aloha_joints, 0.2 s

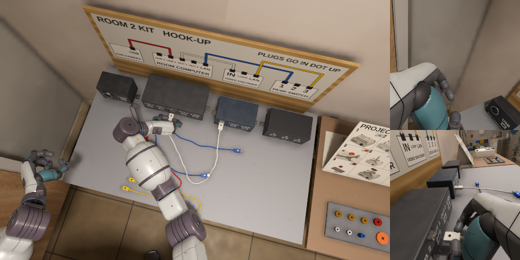R joints 44 -1 -31 64 -35 -106 148, 786 -151 33, 55 -28 -79, -45 -89 1, 6, tips 24 38 133, 27 74 136, 9 55 80. L joints 23 46 -24 137 5 -87 115, 601 236 280, 60 -40 -69, -55 -84 0, 14, tips 24 -34 134, 26 -82 136, 9 -55 93. Torso joints 556. Base. Camera 395 -221 1160, 28 -3 -96, -10 -100 0
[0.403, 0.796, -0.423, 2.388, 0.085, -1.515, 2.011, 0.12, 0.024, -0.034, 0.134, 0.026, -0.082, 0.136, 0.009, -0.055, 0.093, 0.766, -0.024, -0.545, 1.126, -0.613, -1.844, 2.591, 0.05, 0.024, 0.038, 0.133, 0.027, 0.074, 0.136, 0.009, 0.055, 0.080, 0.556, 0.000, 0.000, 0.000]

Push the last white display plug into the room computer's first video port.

[0.403, 0.796, -0.424, 2.387, 0.085, -1.515, 2.011, 0.11, 0.024, -0.033, 0.133, 0.026, -0.082, 0.135, 0.009, -0.055, 0.093, 0.772, -0.029, -0.540, 1.114, -0.611, -1.850, 2.590, 0.00, 0.027, 0.063, 0.120, 0.032, 0.051, 0.122, 0.009, 0.055, 0.079, 0.556, 0.000, 0.000, 0.000]
